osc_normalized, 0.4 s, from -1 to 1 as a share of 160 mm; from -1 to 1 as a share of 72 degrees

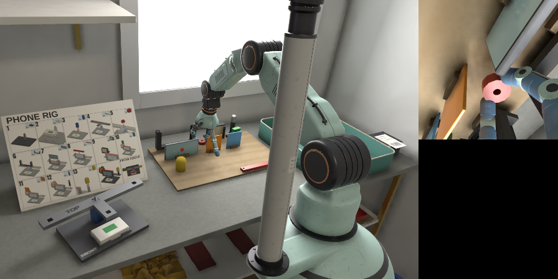R 648 -19 55, 14 1 -99, 99 0 14, 93, tips 0 -118 122, 21 12 148, -20 11 147. Base. Camera -467 620 772, 75 -45 -48, -47 -88 8

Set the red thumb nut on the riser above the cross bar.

[-0.003, 0.004, 0.159, 0.000, 0.000, 0.003, -0.10, 0.000, 0.000, 0.000, 0.000, 0.000, 0.000, 0.000, 0.000, 0.000, 0.000, 0.000, 0.000]
